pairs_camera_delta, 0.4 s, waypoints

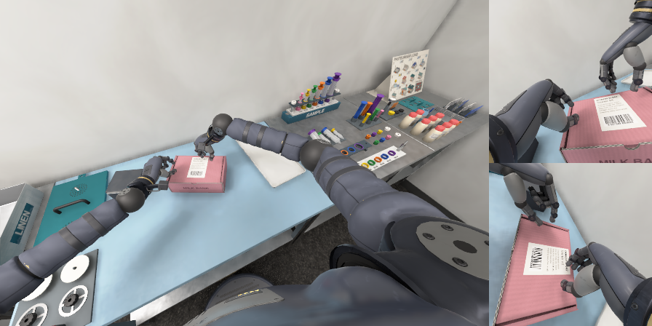R -167 -28 721, 2 65 76, -88 -35 33, 30, tips 15 24 124, 21 70 125, 4 70 125, -12 70 122, -28 72 109. L -298 15 680, 26 5 96, 24 96 -11, 8, tips 15 -30 124, 16 -63 126, 6 -44 74, -10 -40 66, -22 -39 60. Base. Head -19 50. Camera 1508, 0 -65 -76

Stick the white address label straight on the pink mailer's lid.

R: position x=+71 y=+15 z=-52 rotation rx=+2.7 ry=-0.9 rz=+8.2 grip=+38 thumb thumb_x=+0 thumb_y=-19 thumb_z=+0 index index_x=+0 index_y=+19 index_z=+0 middle middle_x=+0 middle_y=+19 middle_z=+0 ring ring_x=+0 ring_y=+18 ring_z=+0 little little_x=+0 little_y=+19 little_z=+0 | L: position x=-44 y=+1 z=-45 rotation rx=+0.1 ry=-0.2 rz=-0.1 grip=+33 thumb thumb_x=+0 thumb_y=+22 thumb_z=+0 index index_x=+0 index_y=-21 index_z=+0 middle middle_x=+0 middle_y=+0 middle_z=+0 ring ring_x=+0 ring_y=+0 ring_z=-1 little little_x=+0 little_y=+0 little_z=+0 | base forward=+0 left=+0 turn_left=+0.0 | head pan=+0.1 tilt=+0.0
